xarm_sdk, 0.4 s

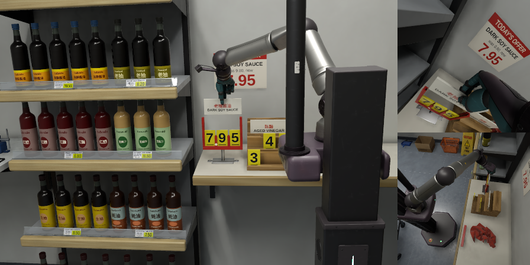R 619 364 282, 9 -1 -100, 99 -8 9, 0, tips 15 40 124, 24 53 126, 6 53 125, -10 42 56, -22 42 51. Camera -1272 354 656, 96 6 -26, 5 -100 -4
arm.set_servo_cartesian([619.4, 364.0, 281.7, 175.0, 0.0, 85.1])
arm.set_gripper_position(0)
arm.move_thumb(15.0, 39.9, 123.8)
arm.move_index(24.0, 52.6, 126.0)
arm.move_middle(6.0, 53.2, 124.5)
arm.move_ring(-9.7, 42.4, 56.0)
arm.move_little(-22.0, 41.7, 51.0)

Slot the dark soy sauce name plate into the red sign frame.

arm.set_servo_cartesian([618.6, 368.3, 279.4, 175.0, -0.1, 85.2])
arm.move_thumb(23.2, 86.8, 90.9)
arm.move_index(16.1, 24.8, 109.9)
arm.move_middle(4.0, 30.6, 110.1)
arm.move_ring(-9.8, 41.9, 56.3)
arm.move_little(-21.6, 41.7, 50.9)
